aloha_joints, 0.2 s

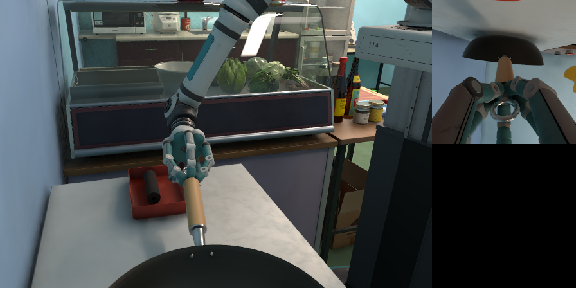R joints 29 81 69 76 80 168, 663 -58 122, 35 90 -27, -55 43 72, 13, tips 0 -13 146, 13 -5 147, 9 12 147, -9 13 147, -13 -5 147. Torso joints 862. Base. Camera 965 550 480, -47 -79 -38, -86 50 2
[0.504, 1.419, 1.211, 1.322, 1.399, 2.925, 0.08, 0.000, -0.013, 0.146, 0.013, -0.005, 0.147, 0.009, 0.012, 0.147, -0.009, 0.013, 0.147, -0.013, -0.005, 0.147, 0.862, 0.000, 0.000, 0.000]

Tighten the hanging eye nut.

[0.506, 1.412, 1.219, 1.324, 1.394, 2.905, 0.00, 0.000, -0.012, 0.145, 0.010, -0.003, 0.145, 0.007, 0.010, 0.145, -0.007, 0.010, 0.145, -0.010, -0.004, 0.145, 0.862, 0.000, 0.000, 0.000]
